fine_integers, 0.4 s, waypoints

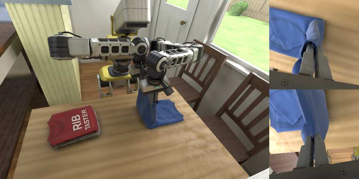R 327 33 961, 3 21 -98, 0 -98 -21, 5. L 447 36 961, -3 14 -99, -1 -99 -14, 5. Base. Camera 840 -215 1395, -72 28 -64, 30 95 9
32726,3252,96143,-29326,93,-489,474,44727,3584,96142,-30027,176,515,492,0,0,0

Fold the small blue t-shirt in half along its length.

32415,5438,96149,-29292,-909,-387,651,44356,6612,96175,-30038,-769,591,683,-2,4,-563
